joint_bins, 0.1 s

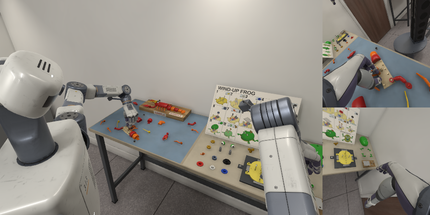R joints 94 31 -67 90 -118 94 -128, 632 -131 289, 0 0 -100, 100 0 0, 96, tips 15 -12 123, 21 106 124, 4 106 125, -13 107 122, -28 104 102. L joints 83 96 -105 66 134 -89 -106, 293 624 27, -14 -5 -99, -32 95 -1, 3, tips 15 -33 124, 16 -59 125, 6 -43 74, -10 -40 66, -21 -39 59. Torso joints 600. Base. Camera 228 -386 685, 24 85 -48, 96 -29 -3

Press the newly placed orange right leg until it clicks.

128 129 128 129 128 128 128 255 128 128 128 128 128 128 128 128 128 128 128 128 128 128 128 129 130 131 130 125 126 131 16 128 128 128 128 128 128 128 128 128 128 128 128 128 128 128 128 128 128 128
